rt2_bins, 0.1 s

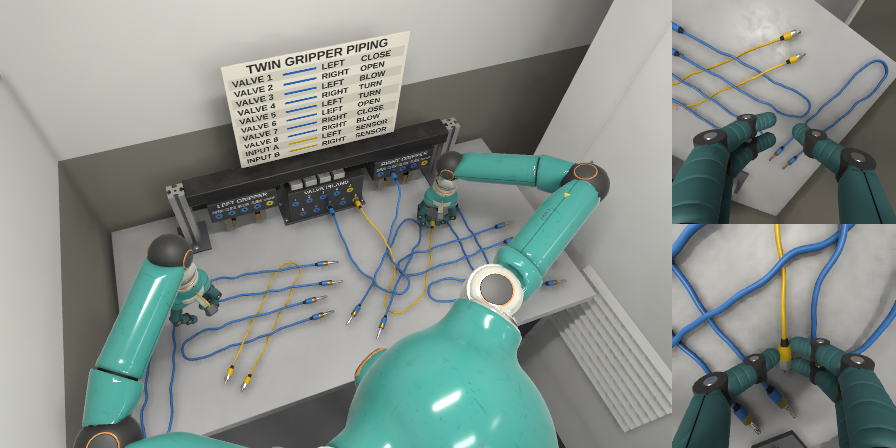R 344 -486 29, -1 0 -100, 82 58 -1, 9, tips 0 -13 143, 12 14 145, -12 14 145. L 503 174 201, 0 0 -100, -1 100 0, 15, tips 0 17 146, 12 -16 146, -12 -15 147. Base. Camera 18 294 1128, 39 -43 -82, -72 -69 2

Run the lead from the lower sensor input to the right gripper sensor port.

0 128 128 126 128 128 128 215 128 128 128 128 128 128 128 128 128 128 128 128 128 128 128 224 128 128 128 128 128 128 128 128 128 128 128 128
